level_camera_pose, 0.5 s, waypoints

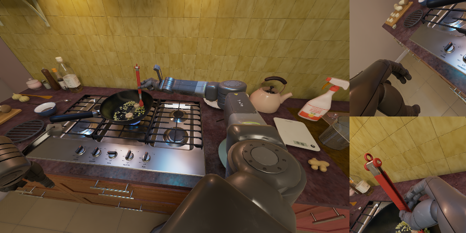R -210 379 689, -93 37 1, 3 6 100, 6, tips 16 35 124, 23 57 125, 6 56 124, -10 43 56, -22 42 51. L -398 393 150, 0 100 -1, 94 0 -35, 53, tips 15 -12 124, 24 -81 125, 7 -81 125, -10 -41 66, -21 -39 59. Base. Head -46 42. Camera 569, 0 67 74, 100 0 0
R448595422407537501503506600006t500500500i500500500m500500500r500500500l500500500 L401598288500600499594500465053t500500500i500500500m500500500r500500500l500500500 B500500500 E500500

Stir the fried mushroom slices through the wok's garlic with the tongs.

R442595424407537501503505600000t500515495i499490496m500495498 L411608310500600499598500480054t500501500r500499499l499500499
